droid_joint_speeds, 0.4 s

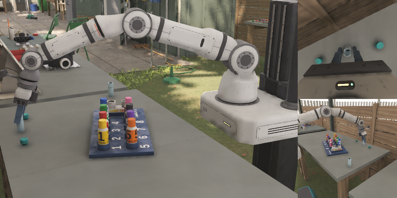R joints 13 66 48 0 49 2, 842 -185 891, 30 -7 -95, -26 -97 -1, 34. Torso joints 515. Base. Camera 857 1158 1383, -34 -89 -32, -93 36 -1

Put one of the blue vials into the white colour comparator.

[0.00, -0.01, 0.01, 0.00, 0.00, 0.00, 0.82, 0.000, 0.000, 0.000, 0.000]
